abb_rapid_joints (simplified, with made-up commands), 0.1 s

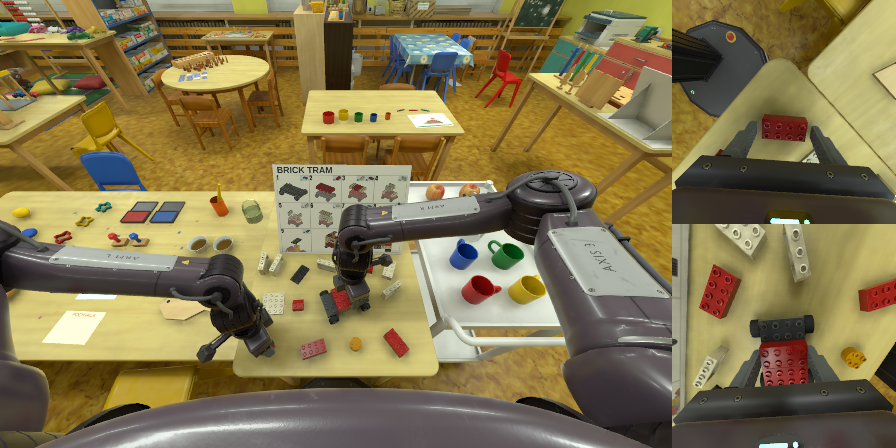R joints 84 20 -109 103 -70 -10 60, 387 -43 51, 0 0 -100, -93 -36 0, 63. L joints 86 51 -124 129 -61 -25 111, 280 191 27, 0 0 -100, 78 63 0, 76. Torso joints 705. Base. Head -1 50. Camera 129 0 672, 64 -1 -77, -1 -100 0
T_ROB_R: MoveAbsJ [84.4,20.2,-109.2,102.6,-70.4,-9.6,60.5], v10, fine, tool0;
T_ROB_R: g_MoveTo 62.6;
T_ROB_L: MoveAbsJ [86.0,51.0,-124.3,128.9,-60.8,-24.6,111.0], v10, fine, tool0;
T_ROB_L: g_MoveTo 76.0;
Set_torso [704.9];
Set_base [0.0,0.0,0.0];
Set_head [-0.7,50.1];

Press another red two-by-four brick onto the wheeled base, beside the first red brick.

T_ROB_R: MoveAbsJ [83.6,20.1,-109.9,101.8,-69.4,-10.3,59.7], v50, fine, tool0;
T_ROB_R: g_MoveTo 52.7;
T_ROB_L: MoveAbsJ [84.8,50.5,-124.5,127.6,-59.7,-25.1,110.1], v80, fine, tool0;
Set_torso [703.8];
Set_base [0.1,0.0,0.0];
